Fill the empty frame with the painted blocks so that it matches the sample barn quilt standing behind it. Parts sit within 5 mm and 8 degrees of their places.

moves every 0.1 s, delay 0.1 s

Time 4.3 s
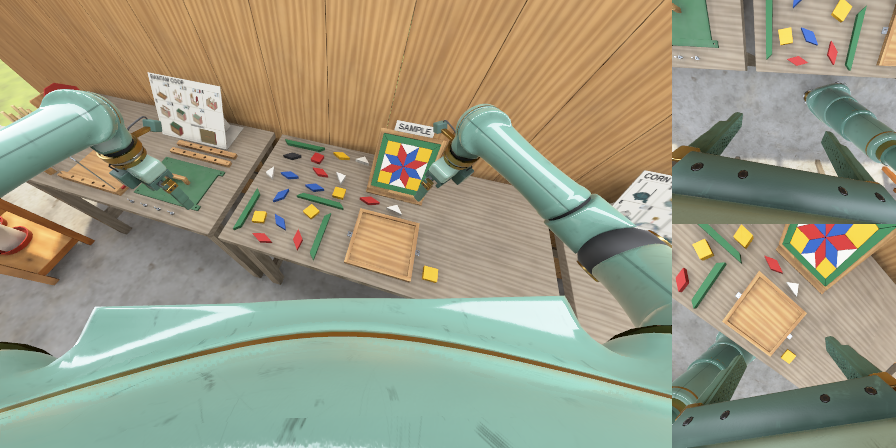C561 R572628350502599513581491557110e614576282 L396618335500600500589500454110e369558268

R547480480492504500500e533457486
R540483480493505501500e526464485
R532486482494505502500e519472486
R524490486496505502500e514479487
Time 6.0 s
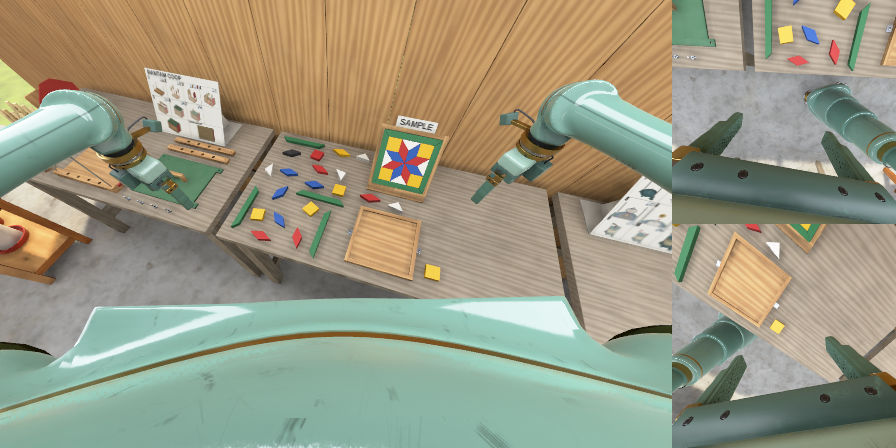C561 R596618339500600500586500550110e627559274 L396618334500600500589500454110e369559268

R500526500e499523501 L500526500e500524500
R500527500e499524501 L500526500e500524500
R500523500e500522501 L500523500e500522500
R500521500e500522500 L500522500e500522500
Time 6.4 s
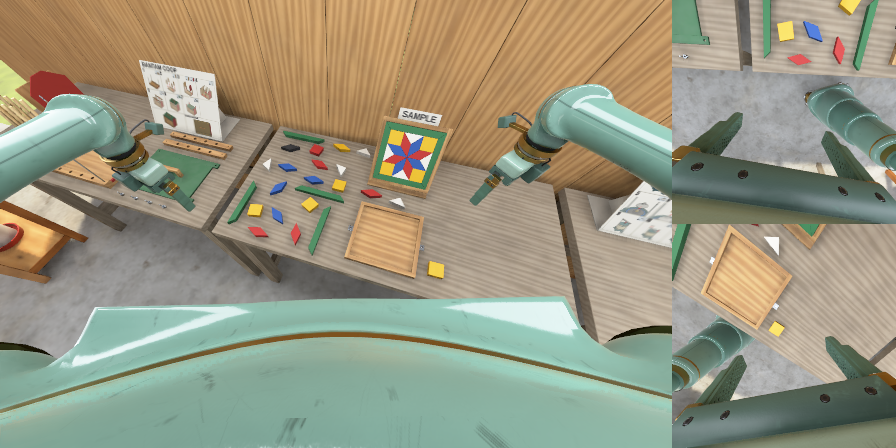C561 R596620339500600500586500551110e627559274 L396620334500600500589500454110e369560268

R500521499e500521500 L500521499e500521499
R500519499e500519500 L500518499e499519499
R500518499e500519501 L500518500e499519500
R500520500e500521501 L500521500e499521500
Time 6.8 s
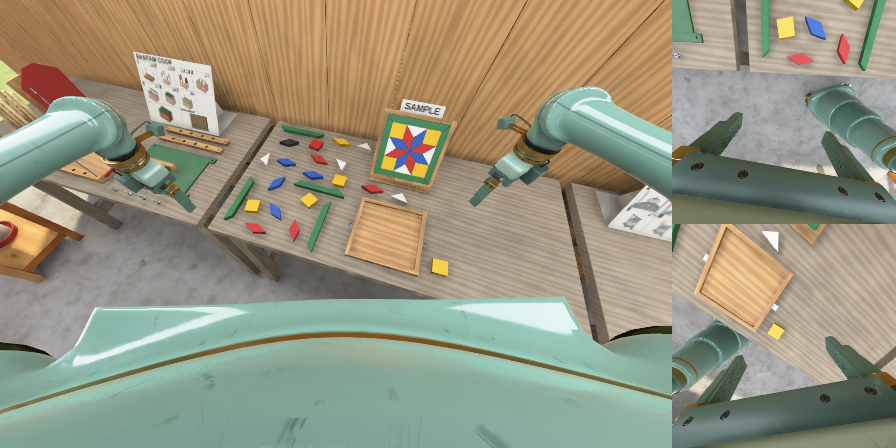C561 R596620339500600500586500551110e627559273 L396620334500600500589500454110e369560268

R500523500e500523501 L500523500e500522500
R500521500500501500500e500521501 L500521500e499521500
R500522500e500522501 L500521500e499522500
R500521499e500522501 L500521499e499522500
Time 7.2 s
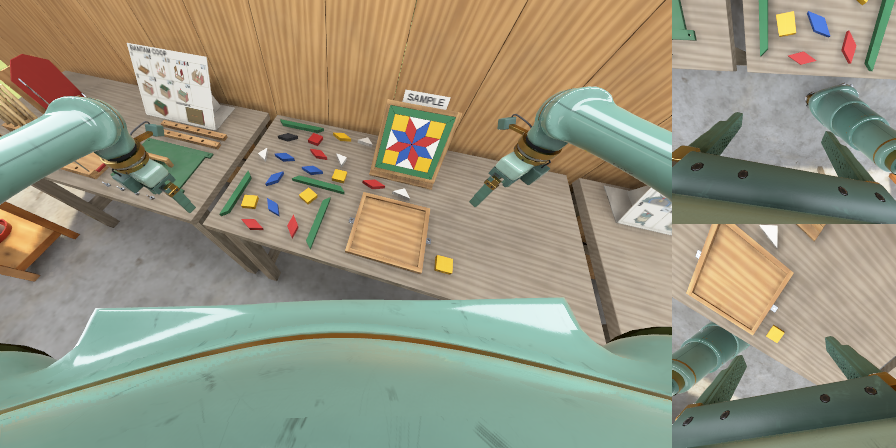C561 R596620339500600500587500550110e627559273 L396620334500600500589500454110e369559267

R500522499e500522500 L500522499e499522500
R500521500e500521501 L500521500e499521500
R500521500e500521501 L500521500e499522500
R500520500e501521501 L500520500e499521500
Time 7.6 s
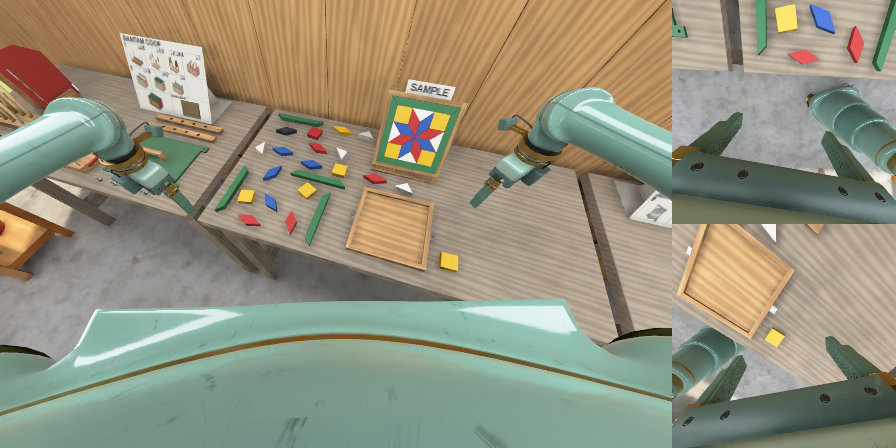C561 R596620338500600500587500550110e628559272 L396620333500600500589500454110e368559267

R500521499e501522501 L500522499e499522500
R500523499e501523501 L500523499e499523500
R500524500e500523501 L500524500e499523501
R500522500e500522501 L500522500e499522501
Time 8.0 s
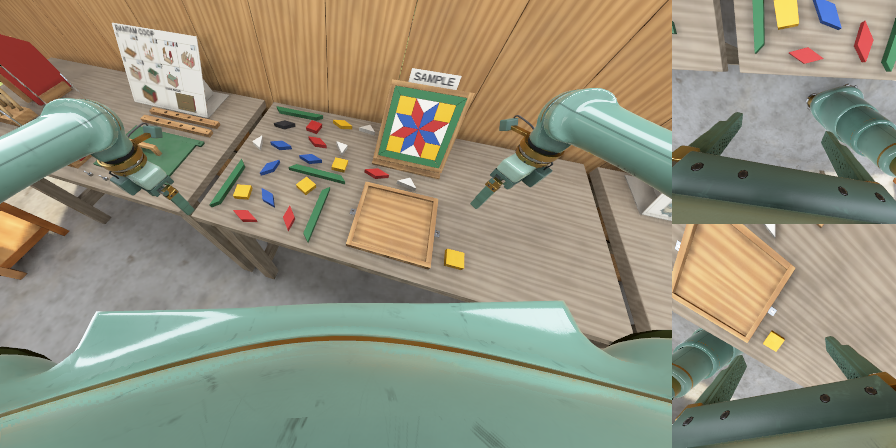C561 R596620337500600500587500550110e628559272 L396620332500600500589500454110e368559266

R500520500e501521501 L500520500e499521500
R500521499e501521501 L500521499e499521500
R500522499e501521501 L500522499e499521501
R500522500e501521501 L500522500e499521501
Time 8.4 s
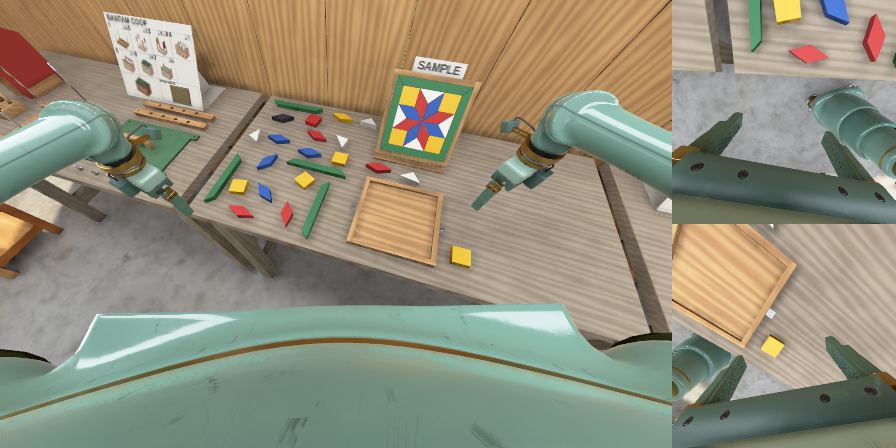C561 R596620335500600500587500550110e629559270 L396620330500600500589500454110e368559265

R500520500e501521502 L500520500e499520501
R500521500e501521502 L500521500e499521501
R501521499e501521501 L500521499e499521501
R501520499e501520501 L500520500e499520501
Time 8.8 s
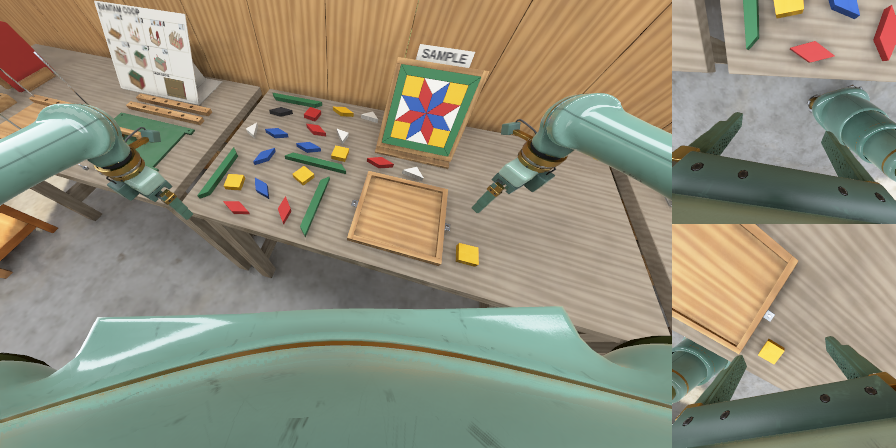C561 R596620333500600500587500550110e629558269 L396620328500600500589500454110e367559263

R500518499e501518502 L500518500e498518501
R500520500e501519502 L500520500e498520501
R500521500e501521502 L500521499e498521501
R500522500e501522502 L500522499e498521501
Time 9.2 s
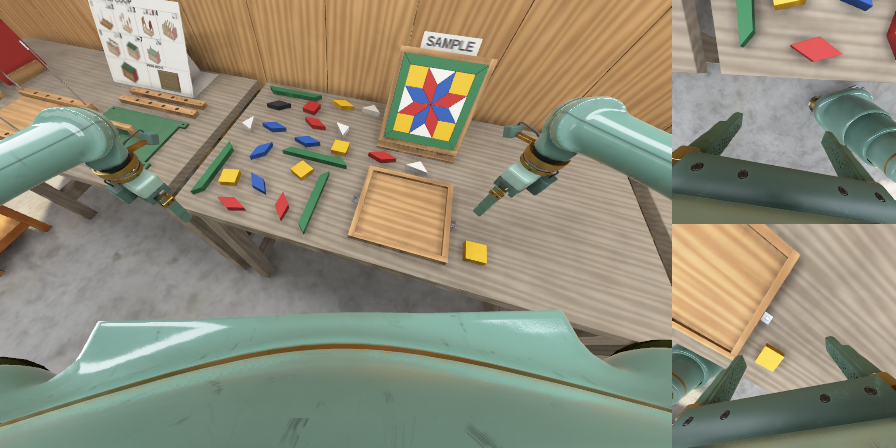C561 R596620331500600500587500550110e630558267 L396620326500600500589500454110e366558261

R500522499e501521502 L500521500e498521501
R500519499e502519502 L500519500e498520501
R500516499e502518502 L500516499e497518501
R500512500e502515502 L500512499e498515500
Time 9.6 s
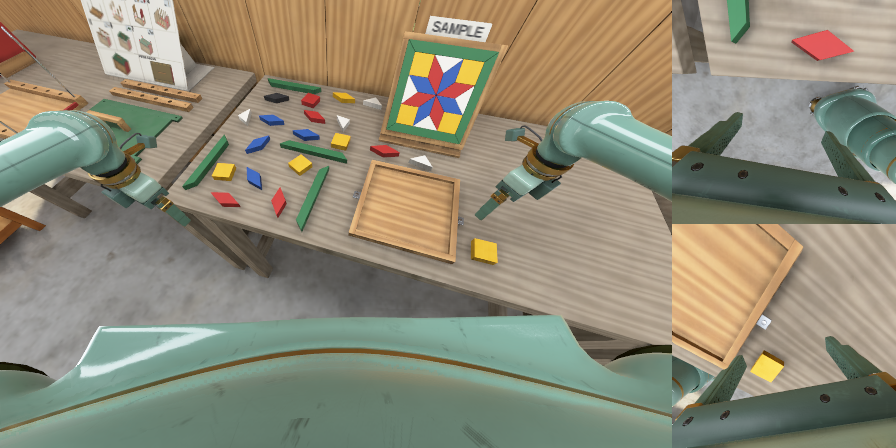C561 R596619328500600500587500550110e631557264 L397619323500600500589500454110e365557259

R500508500e501511501 L500509500e499510500
R500504499 L500505500e499505499
L500502499
hold
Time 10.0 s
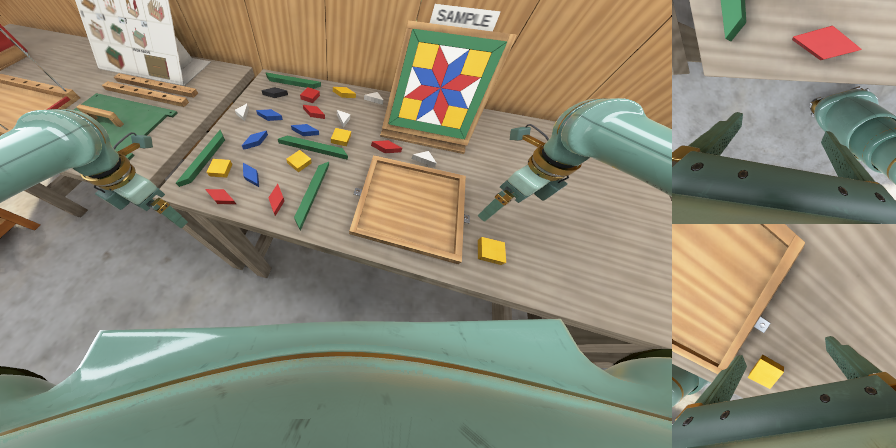C561 R596617327500600500587500550110e631555263 L396617322500600500589500454110e365555257

hold
R500501500
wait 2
R500499500e501502501 L500499500e499502499
Re502504501 Le498505500
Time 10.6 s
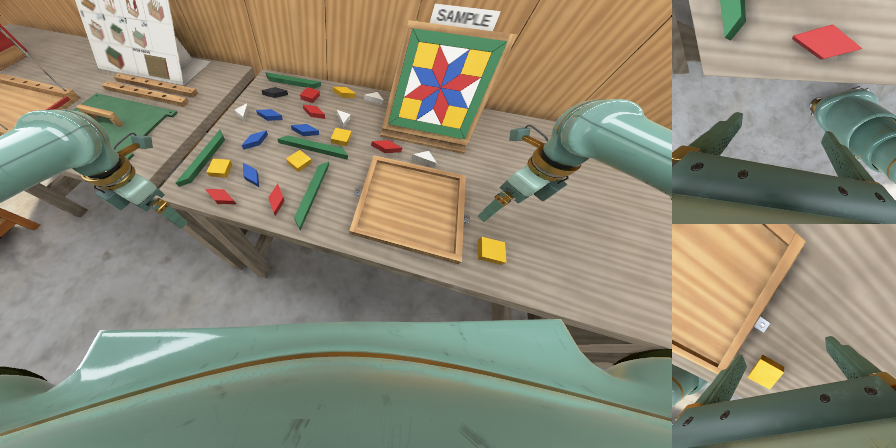C561 R596617327500600500587500550110e631555263 L397617322500600500589500454110e365555257

R500499499e502507501 Le497508500
Re502509501 Le497509500
R500500499500499499500e502509501 L500500499e497509500
Re501508501 Le498507500
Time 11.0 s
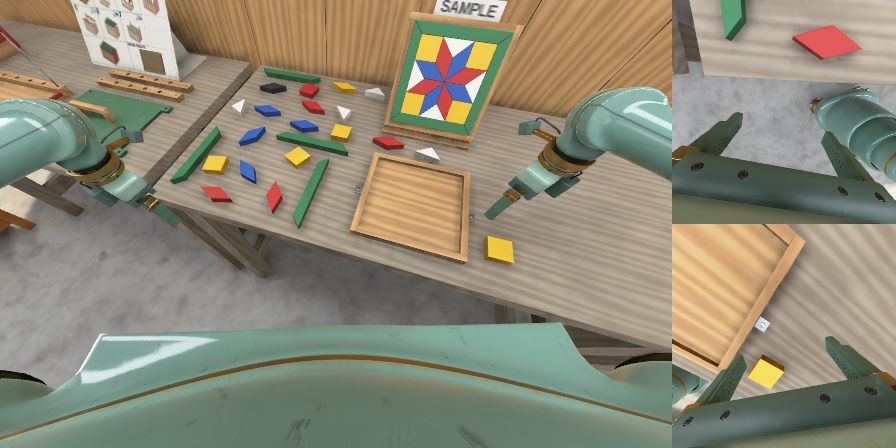C561 R596611324500600500587500550110e632552261 L397611319500600500589500454110e364553255

R500501500500500500500 L500500500
hold
hold
hold
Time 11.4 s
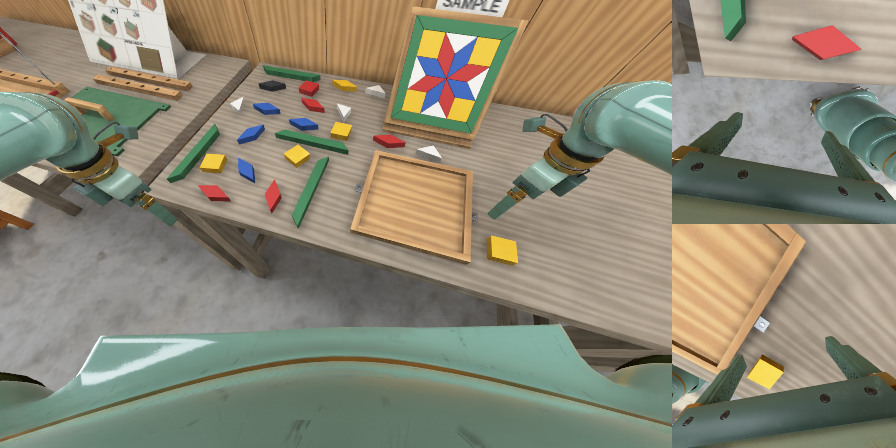C561 R596610324500600500587500550110e632552261 L397610319500600500589500454110e364552255

R500500500
hold
R493498498500501500460 L499499499500498500460
R481496495500504500460 L497498497500494500460
R466494492500506500460 L494498496500490500460
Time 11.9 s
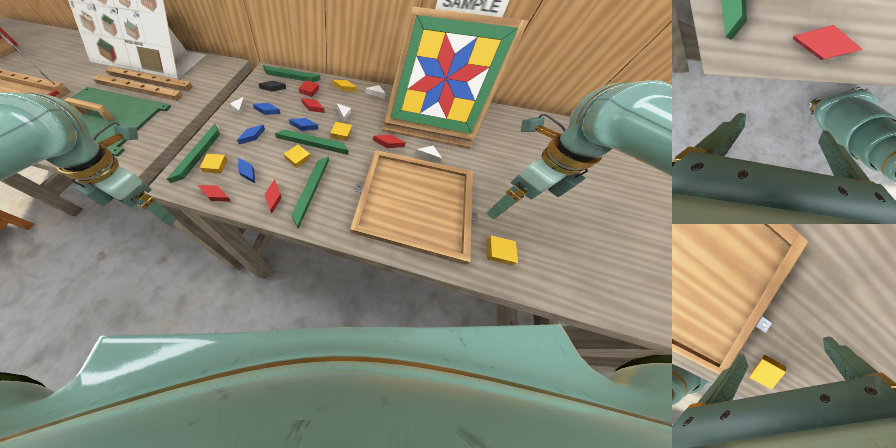C561 R593609323500600500588500548074e632552262 L396609319500600500590500457072e364552254

R454493489500508500469 L492497495500487500472
R448494488500509499500 L492497494500485500500
R446495487499510500500 L491496494500484500500
R445496487499510500500 L493497495500487500500
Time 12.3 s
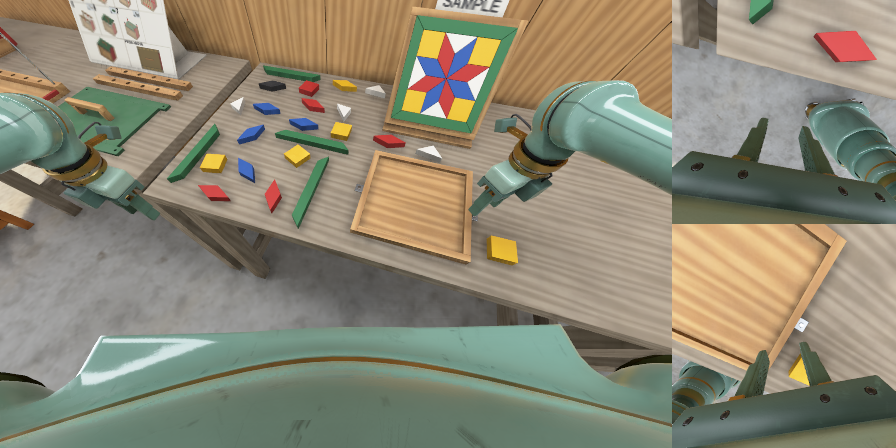C561 R572607319500600500593500536043e627556271 L393608316500600500597500477044e363549251

R445497488500510500500 L495497497500491500500
R445498488500510500500 L498499498
R445500488500510501500
R445502488500510501500
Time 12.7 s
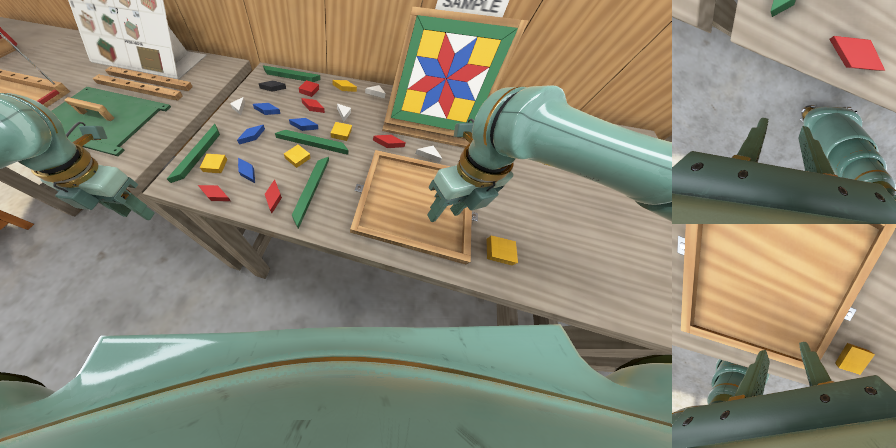C561 R549606314501600500597499523043e616559287 L392608316500600500599500485044e362548250

R445503487499510501500e460507537
R445504487499510501500e456507535
R445505488500510501500e452506531
R445506488500510501500e450505527
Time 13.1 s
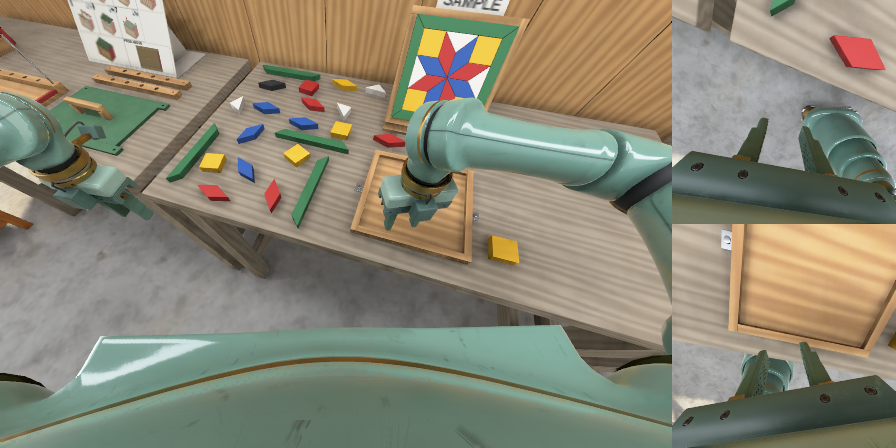C561 R525607308501600500600499508043e597560302 L392607315500600500599500485044e362548250

R445508487500510501500e448506522
R446510488500510501500e447507517
R446511489500510501500e446507513
R449512489500510501500e449508508
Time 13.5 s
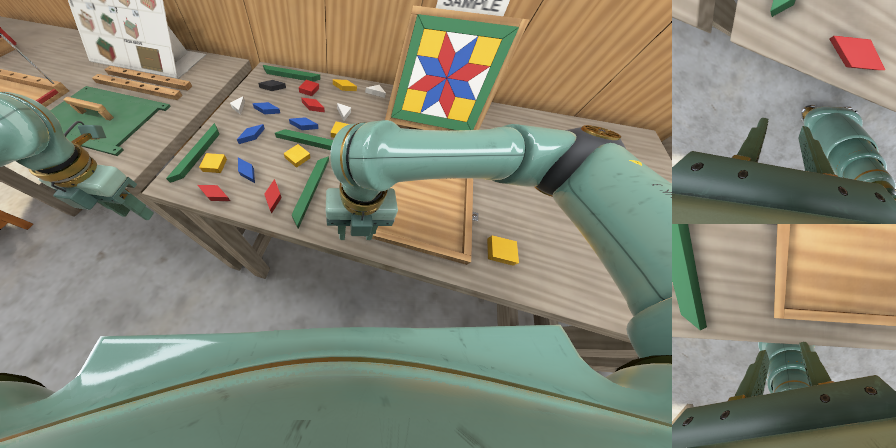C561 R503611303501600500600499494043e574562310 L392607315500600500599500485044e362548250

R456511490500508501500e456508503
R466509492500506501500e467508500
R477506494499504501500e479507498
R488504497500503501500
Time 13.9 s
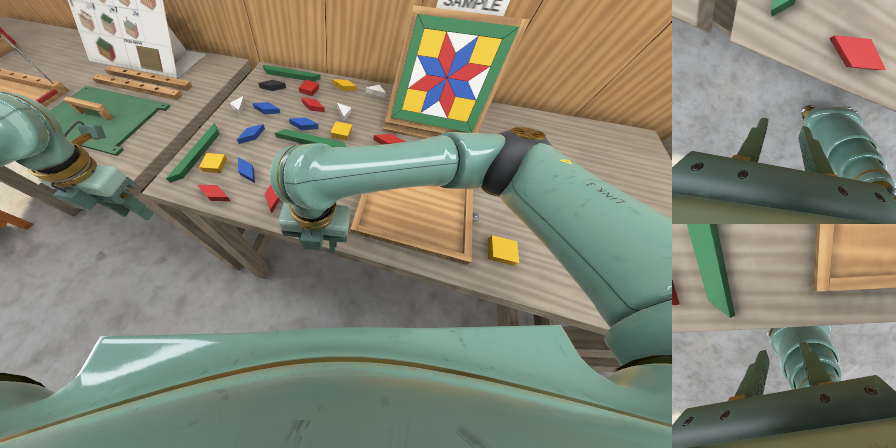C561 R488615300501600500599499485043e559565311 L392607315500600500599500485044e362548250

R495501499
hold
hold
hold
hold
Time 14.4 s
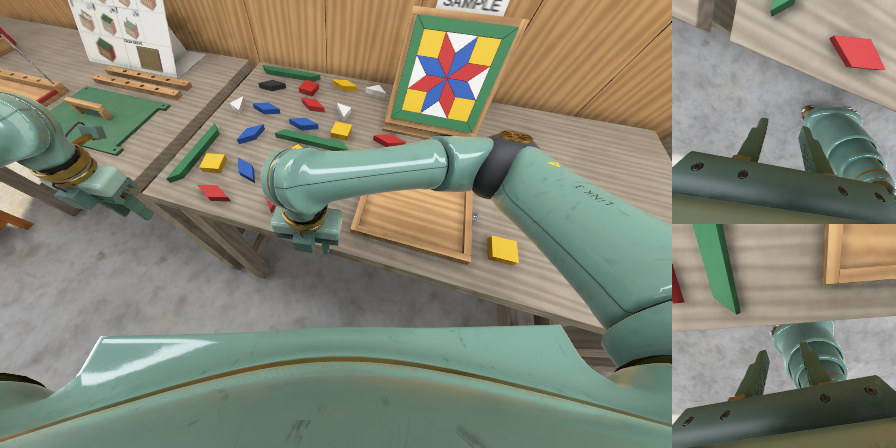C561 R486616299500600500599500483043e558565310 L392607315500600500599500485044e362548250

B504502498
B508503496
B512505494
B515506492
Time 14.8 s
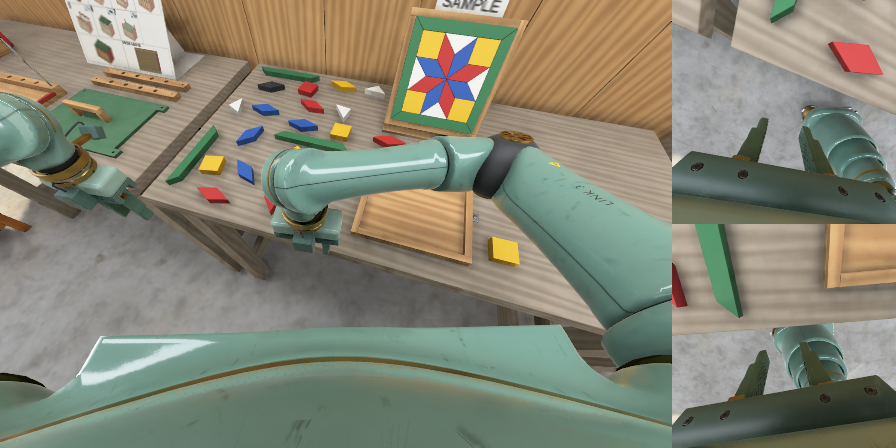C561 R486616300500600500599500483043e558565310 L392607315500600500599500485044e362548250

B519508490
B522509489
B524510487
B526511486
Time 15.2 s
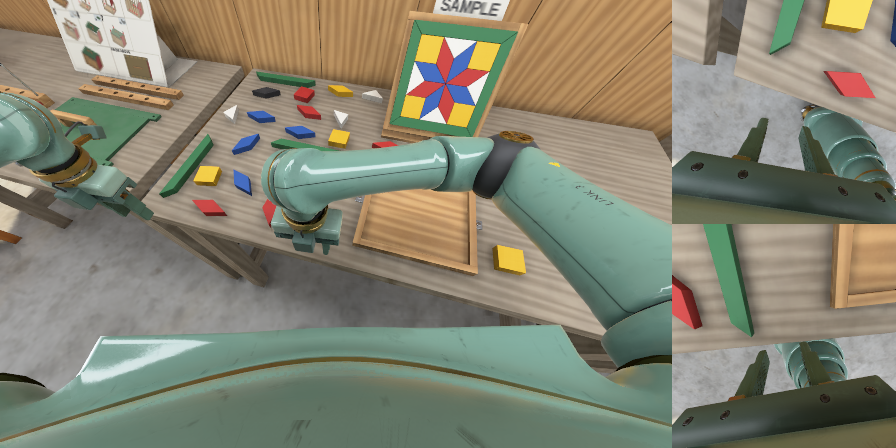C561 R486616300500600500599500483043e558565310 L392607315500600500599500485044e362548250

B528512486
B529512486
B529512485
B529511485
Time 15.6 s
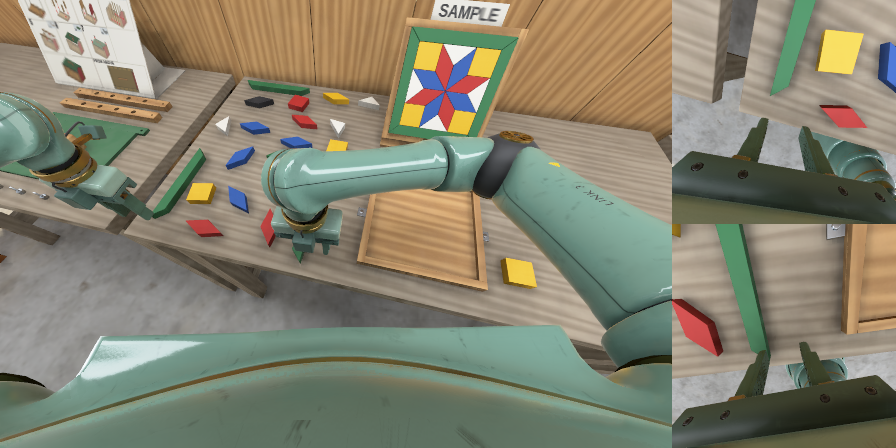C561 R486616299500600500599500483043e558565310 L392607315500600500599500485044e362548250

B528511486
B526511487
B523510488
B521508489
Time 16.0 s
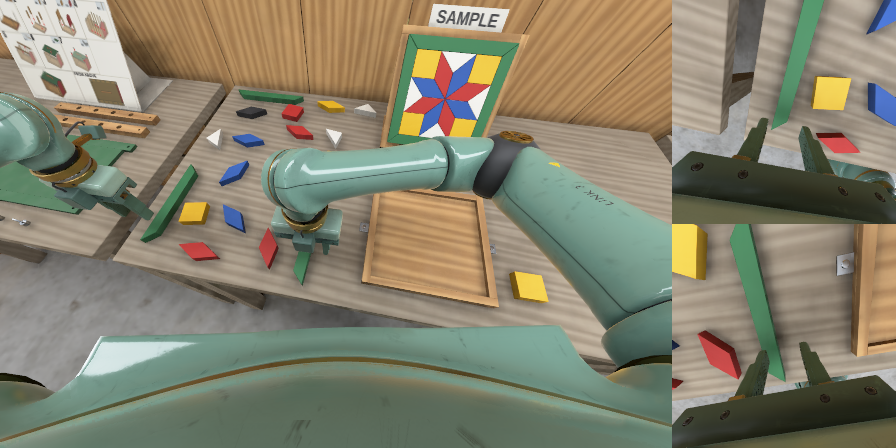C561 R486616299500600500599500483043e558565310 L392607315500600500599500485044e362548250

B518507490
B514506492
B510505495
B506503497
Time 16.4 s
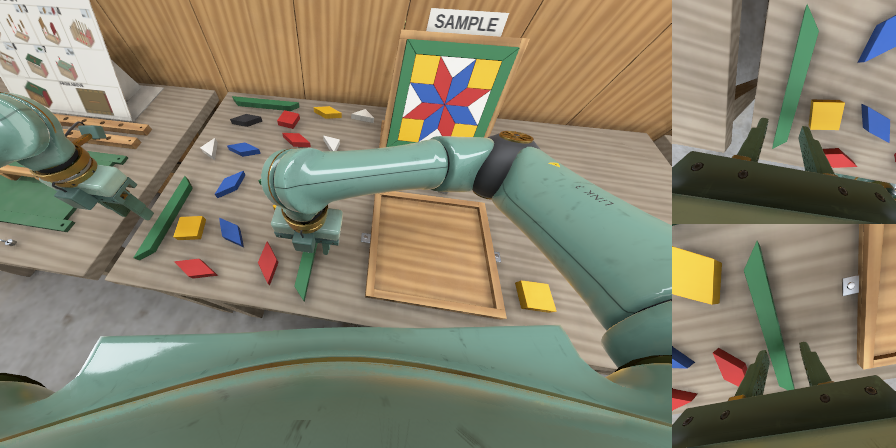C561 R486616299500600500599500483043e558565310 L392607315500600499599500485044e362548250

hold
hold
hold
hold
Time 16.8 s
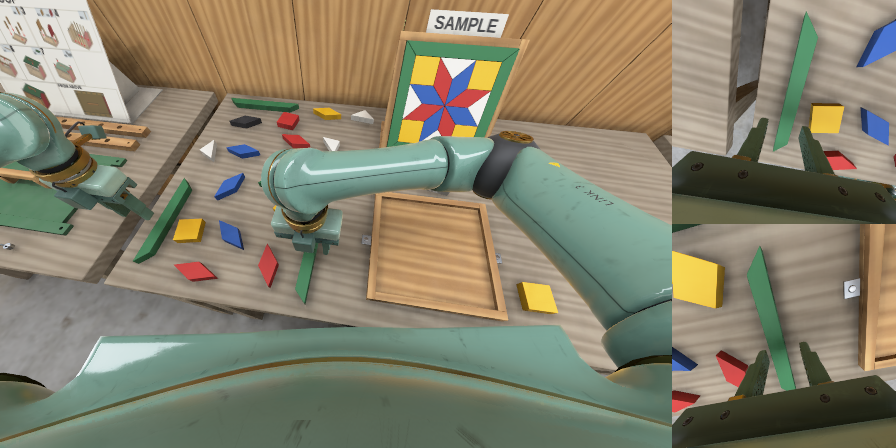C561 R486616300500600500599500483043e558565311 L392607315500600500599500485044e362548250

R500500500
hold
hold
R495507501
R490514502500501500500
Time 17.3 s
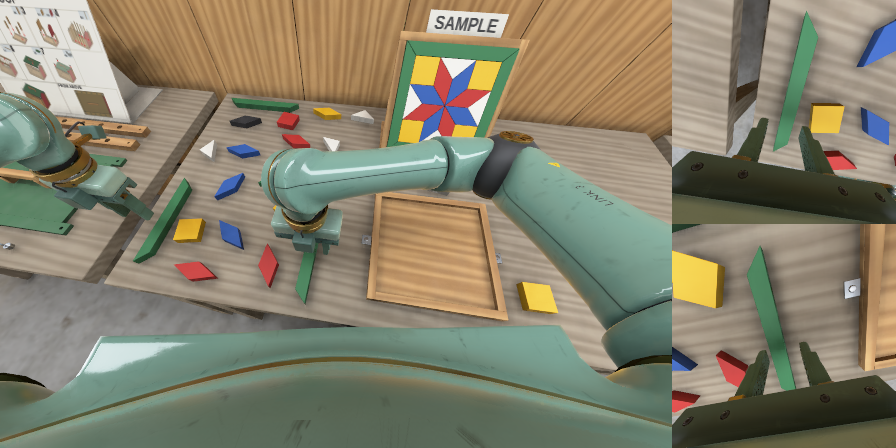C561 R486616300500600500599500483043e558566310 L392607315500600500599500485044e362548250

R492516502
R497514500
R500509499
hold
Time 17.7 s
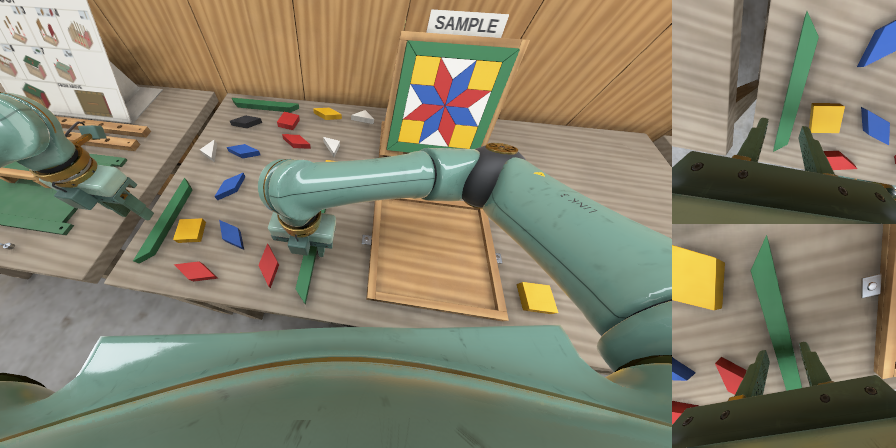C561 R484622300500600500599500483043e556570308 L392607315500600500599500485044e362548250

R500500500
R500500500500500500460
R501500500500500500460
R501499500500500500461
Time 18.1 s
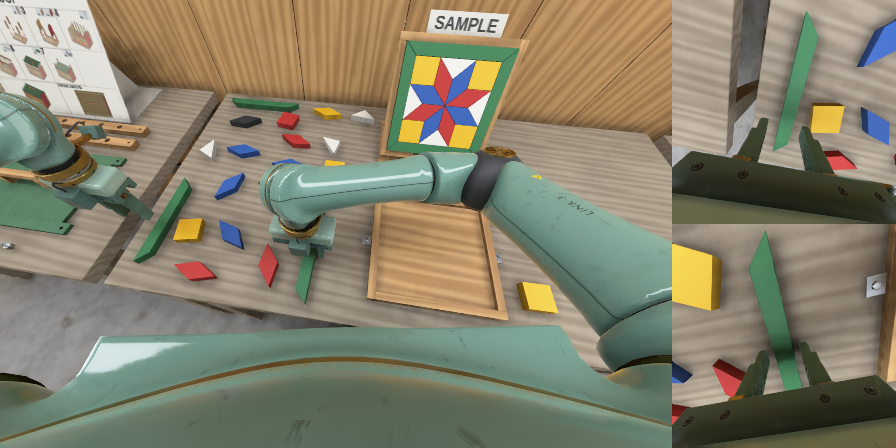C561 R484623300500600500598500483025e556570308 L392607315500600500599500485044e362548250

hold
R500497500 L500502501
R500488499 L501516509
R501478500500499500500e500487506 L502529517
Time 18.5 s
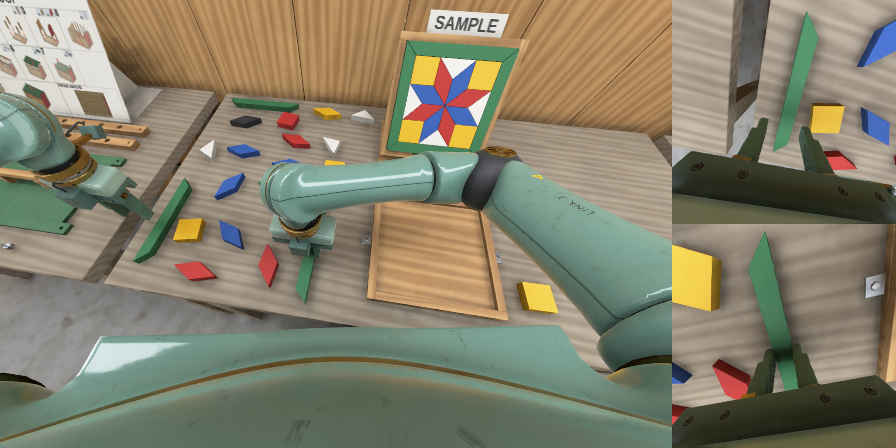C561 R484622300500600500598500483024e556569309 L391608316500600500599500485044e363550251

R508477503500495500500 L501523514
R516482506500491500500
R524486508500486500500
R529490510500483500500 L501499499
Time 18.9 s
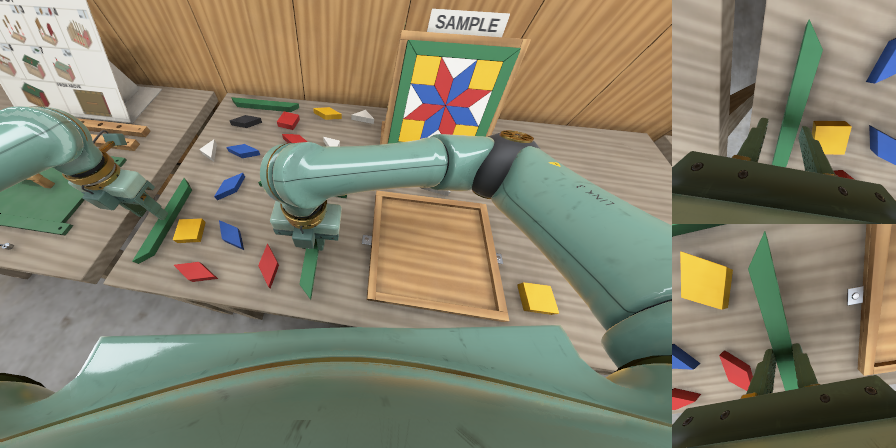C561 R488613302500600500600500492024e562564311 L392616320500600499599500485044e364553254

R531493512500481500500
R531495512500481500500e531503494
R531496511500482500500e530505492
R532497511501482499500e529504492
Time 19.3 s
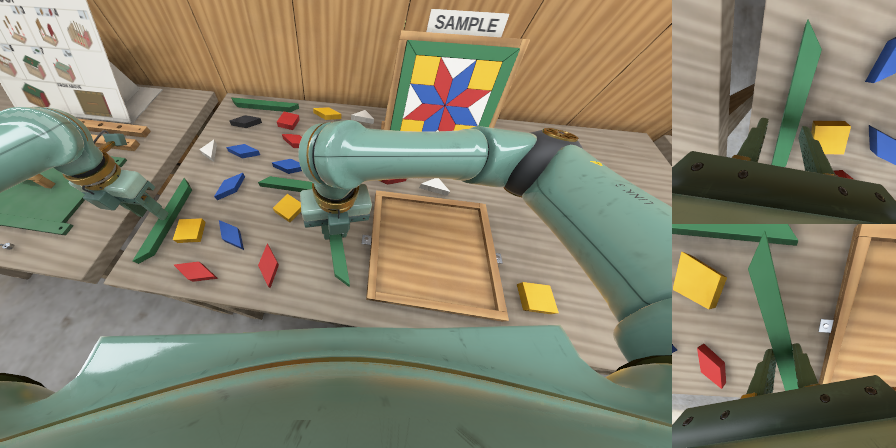C561 R501611307499600500598501519024e575565309 L392616320500600500599500485044e364553254

R532497512501481499500
R531498512500481500500
R531498511500482500500
R531499511501482500500
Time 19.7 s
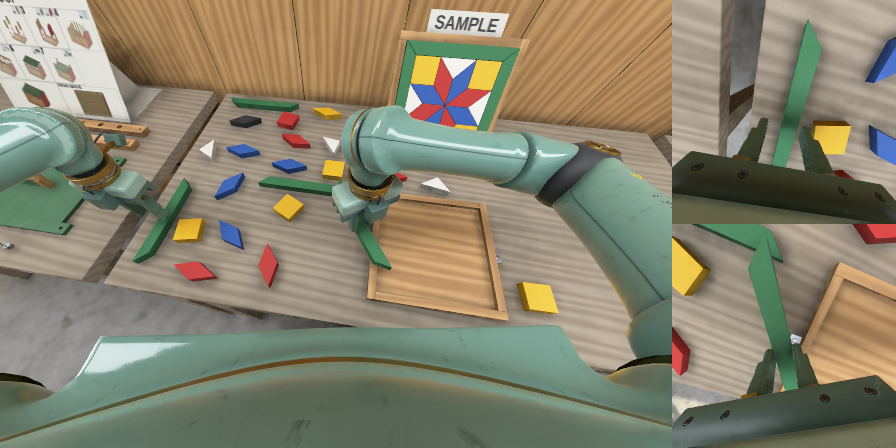C561 R514610312499600500589501545024e588566304 L392616320500600500599500485044e364553254

R531500512501482499500
R531500512500481499500e522506485
R531500512500481500500
R531501511500482500500
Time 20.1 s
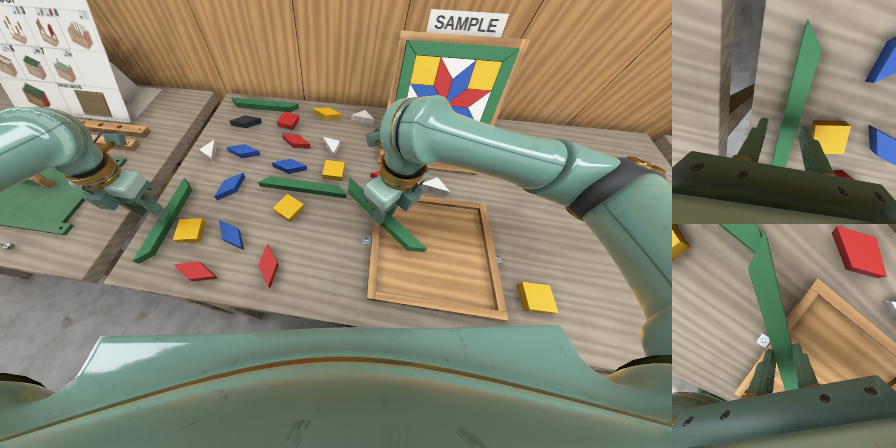C561 R527610317499600500574500567024e598569298 L392616320500600500599500485044e364553254

R531502511501482500500
R531502512501481500500
R531502512500481499500
R531503512500482499500e514506484
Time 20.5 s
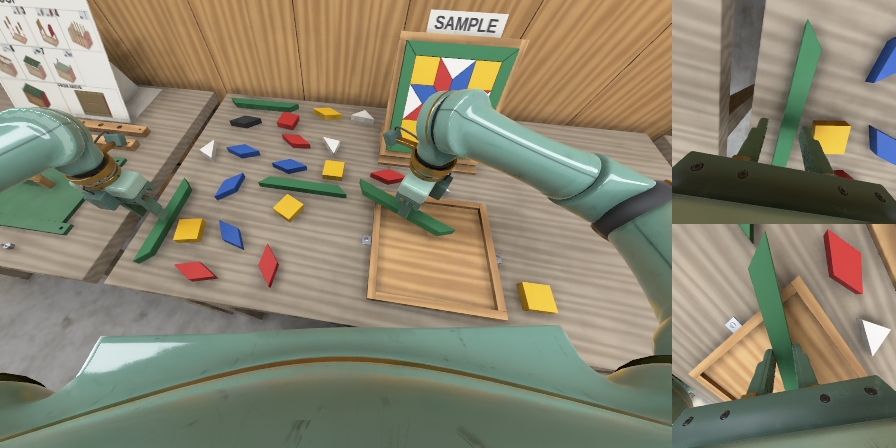C561 R540611322499600500553500585024e606570291 L392616320500600500599500485044e364553254

R531504512501482500500
R531504511501482500500
R528504510501483499500
R523503508500486499500
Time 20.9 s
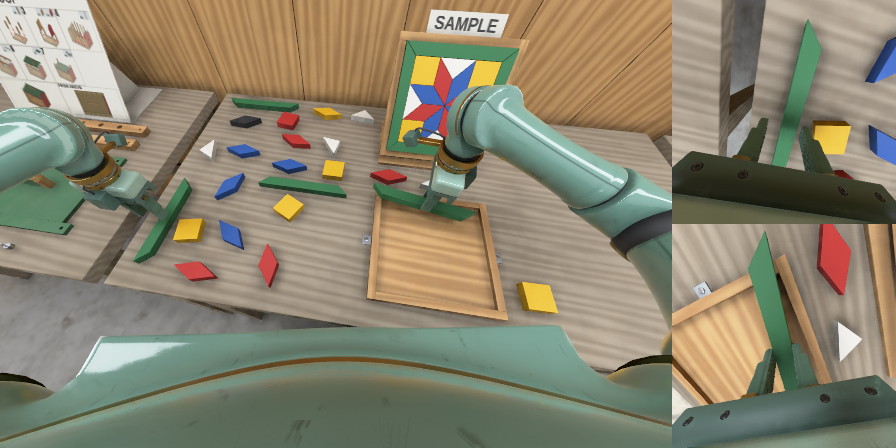C561 R553612327499600500529500596024e611573284 L392616321500600500599500485044e364553254

R516502506500490500500
R510501504500494500500
R505501502
hold
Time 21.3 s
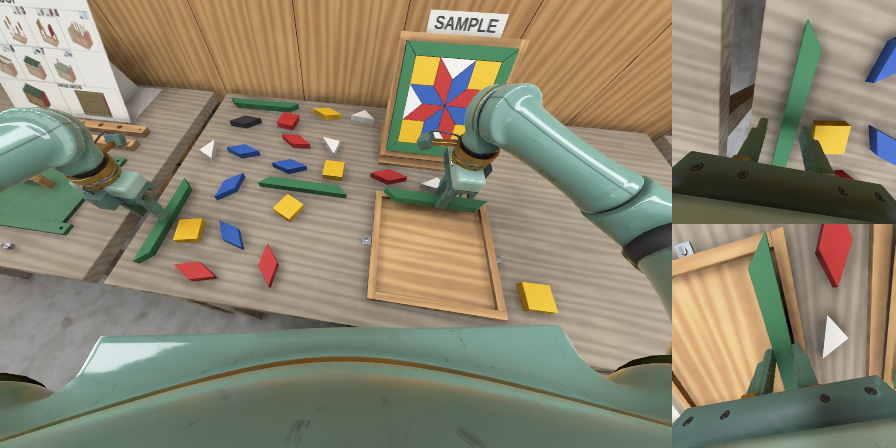C561 R559613329500600499516501599024e613573282 L392616320500600500599500485044e364553254

R500499499501500500500
hold
hold
hold
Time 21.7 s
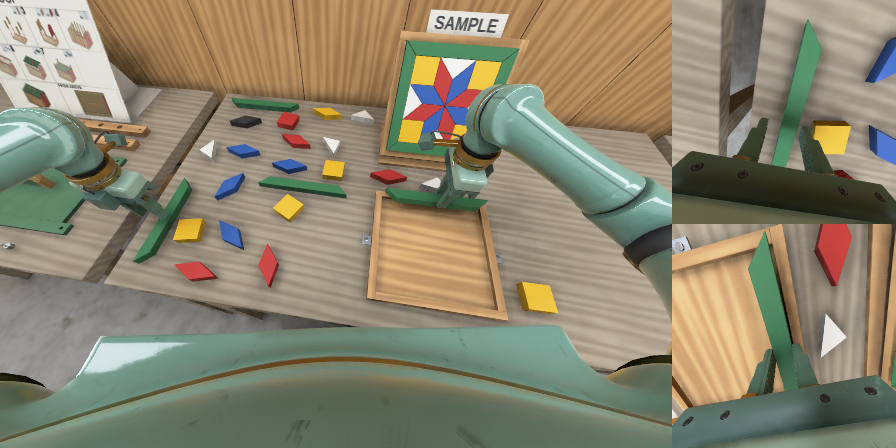C561 R560613329500600500516500599024e613573282 L392616321500600500599500485044e364554255

R498503500 L504504500500499500500
R497506499 L509509499
R498509499500501500500 L508513499
R500510499 L503513500
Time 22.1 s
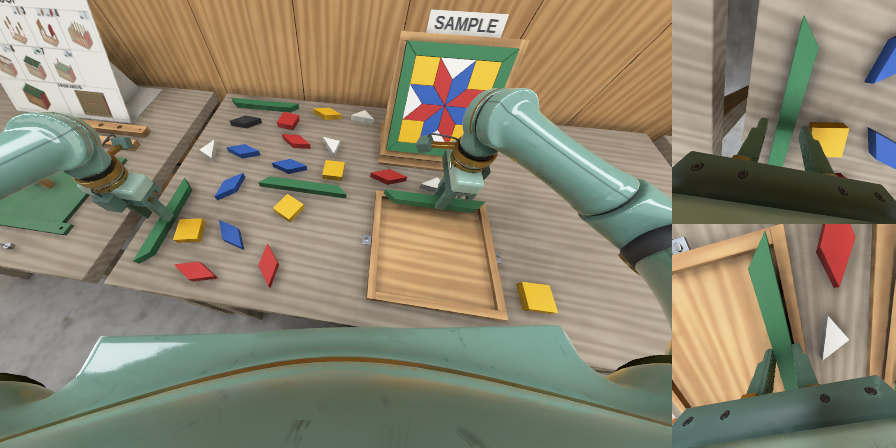C561 R559616329500600500517500599024e612575281 L394619320500600500599500486044e365555255

R500509500 L500508499
R500506500 L499503499
R501504500 L500500500
R501503500
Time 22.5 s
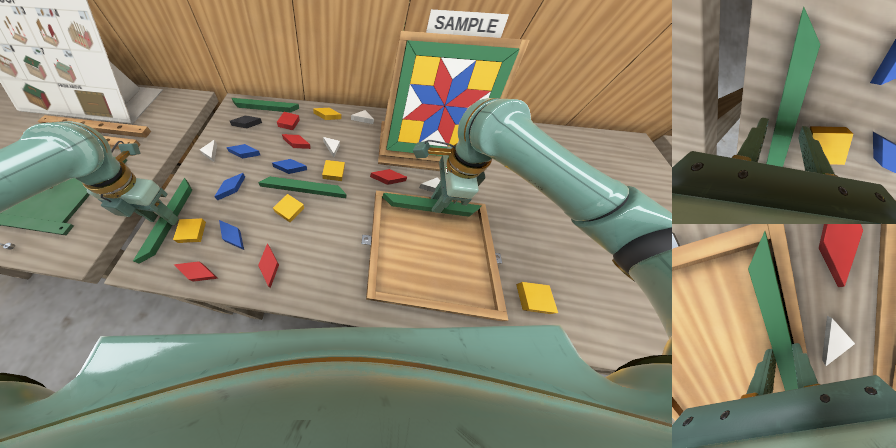C561 R559619329500600500517500599024e612577280 L394622320500600500599500486044e365556256

R501504500
R500505501
hold
hold
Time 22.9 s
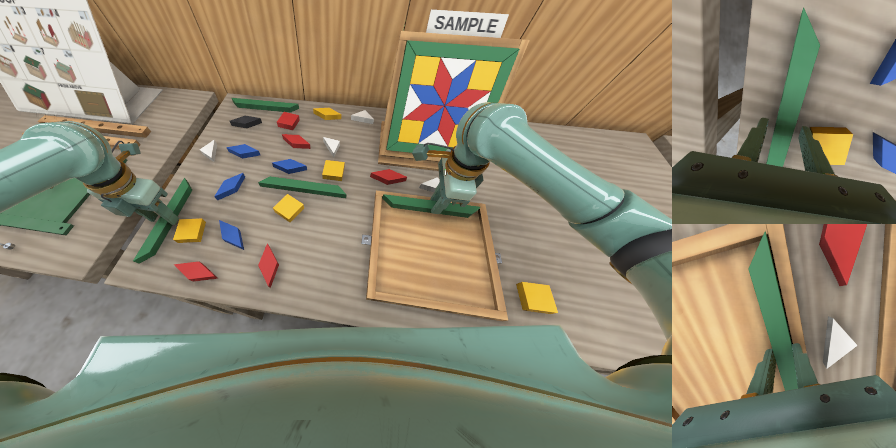C561 R559621330500600500517500599024e611578280 L394622321500600500599500486044e365556256

hold
hold
R500500500500500501510 L500500499500500500460
R500500500500500501509 L500500499500500500460
L500500500500500500461
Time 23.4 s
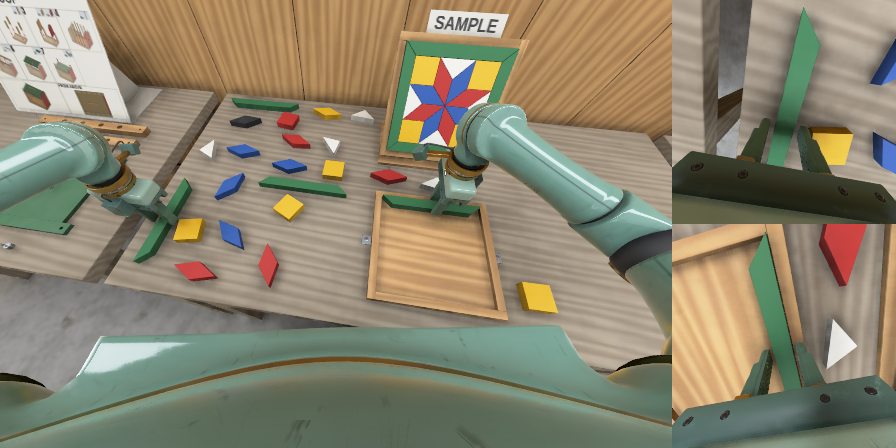C561 R559621330499600500517500599034e611578280 L394622320500600500599500486025e365556256

L500499500
R500494499e499499501 L500493500
R500484499e501493505 L500482499
R501474508500500500539e500486512 L506476499
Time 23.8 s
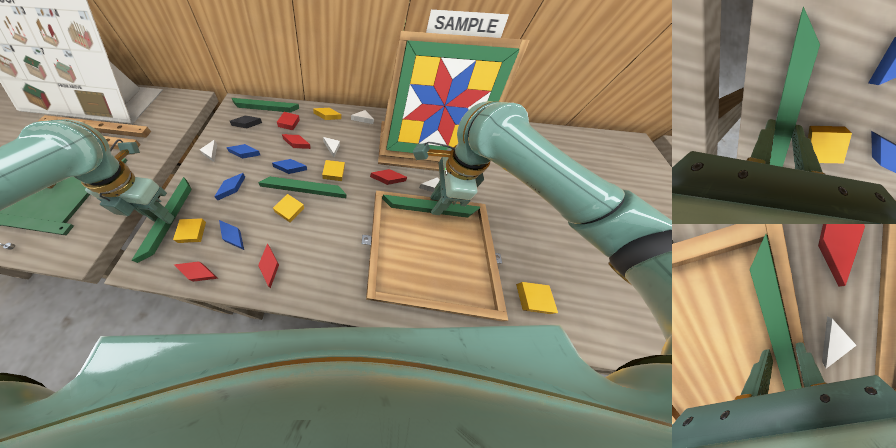C561 R559618330499600500517500599033e612577280 L394618320500600500599500486025e365555255

R502470522e494482520 L517478497
R501475535e487485525 L531484497
R501485542e480492525 L543489495
R501493535e481498519 L552492493
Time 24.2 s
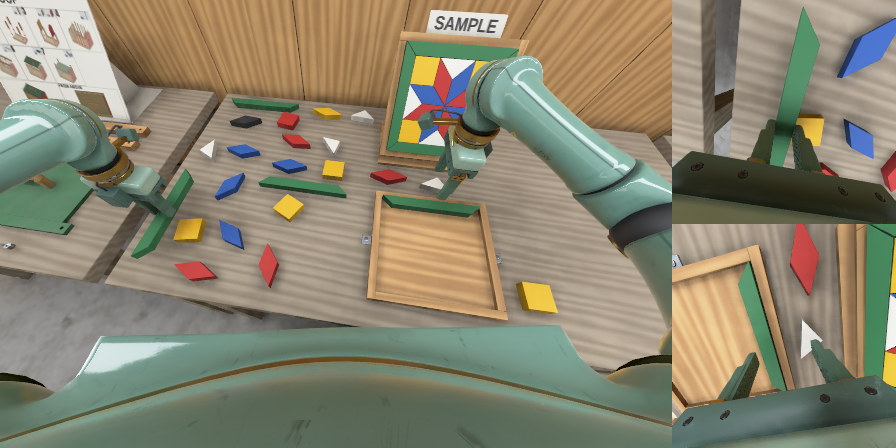C561 R560608342499600499517501599072e607571290 L406611319500600500599500486025e366555259

R501497518 L554493493
L555495493
L555496493
L554496493
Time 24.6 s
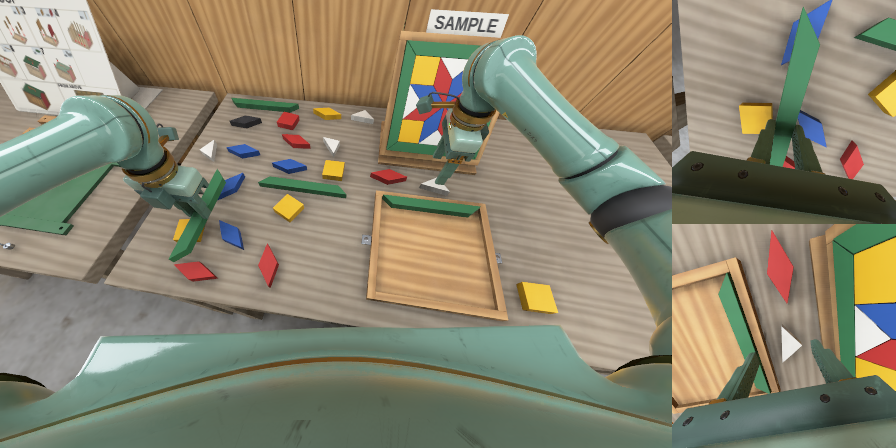C561 R560608347500600500517500599072e604571292 L429609317499600500599501486025e373559272

L554497493
L554497493
L555498493
L555498493e539506534
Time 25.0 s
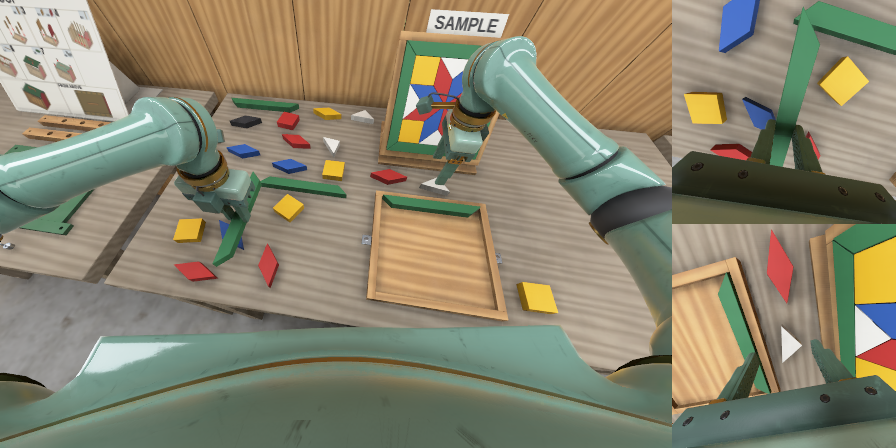C561 R560608347500600500517500599072e604571292 L452608314499600499599501486025e386561287

L554499493e542506532
L554500493e544504530
L554501493e547502527
L555501493e549502523
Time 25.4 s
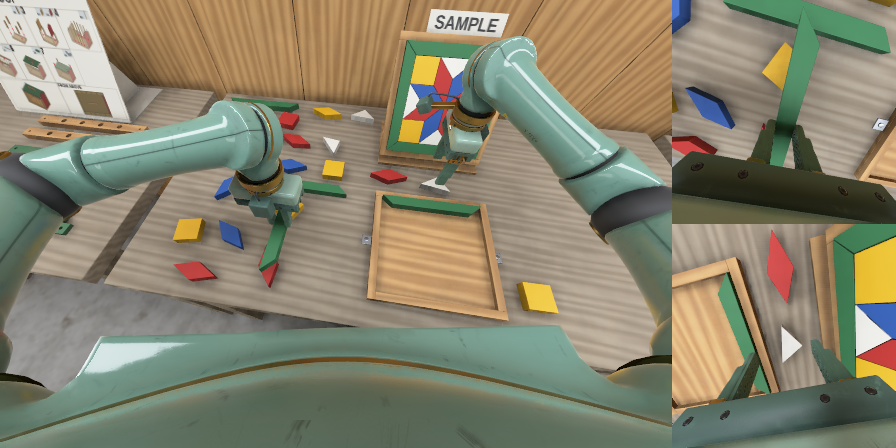C561 R560607347500600500517500599072e604571292 L475608311499600499599501486025e405563300

L555501493e551502519
L554502493e552502515
L554502493e552502511
L554503493501501499500e553503506
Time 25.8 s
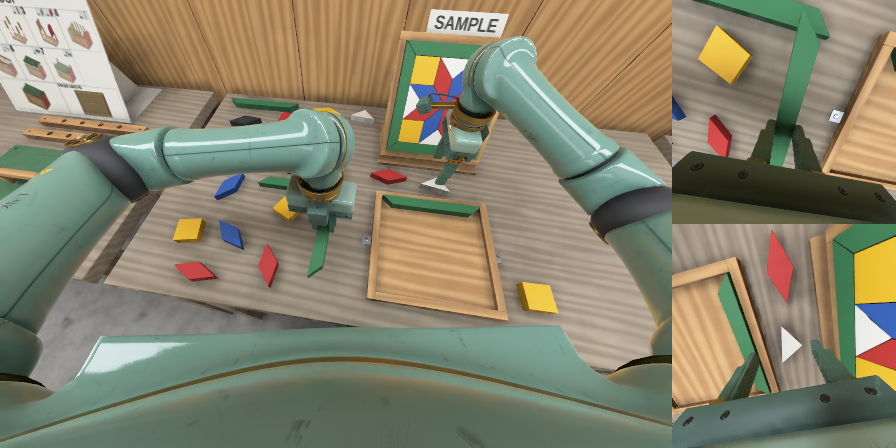C561 R560608347500600500517500599072e604571292 L498610308499600499599501486025e427563307

L554504494e553504502
L551504494e549504498
L545504494e543504496
L534503496e533503495
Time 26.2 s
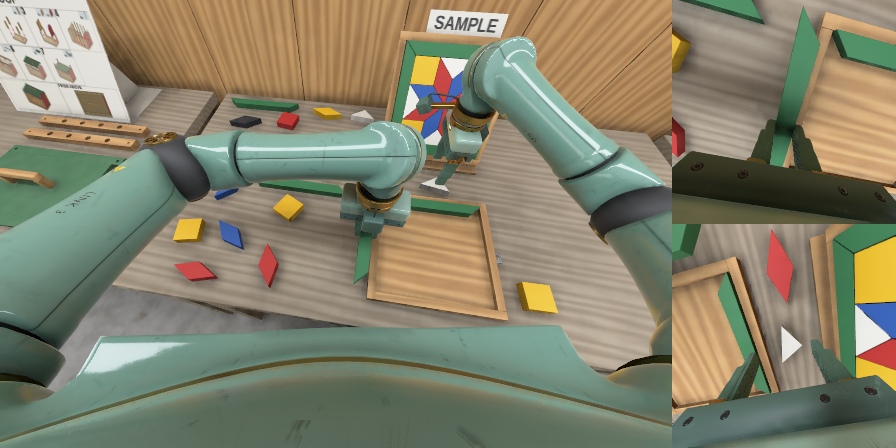C561 R560608347500600500517500599072e604571292 L519611306499600499599501485025e448564307

L522502497e521503496
L512501499
L505500500
hold
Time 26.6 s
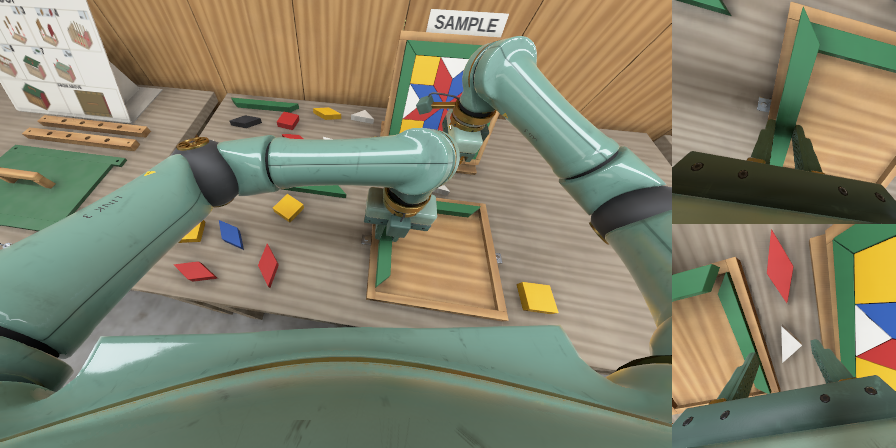C561 R560607347500600500517500599072e604571292 L525612305500600500599500485025e454565306

hold
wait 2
L500503498500499500500
L501507497
L501508498
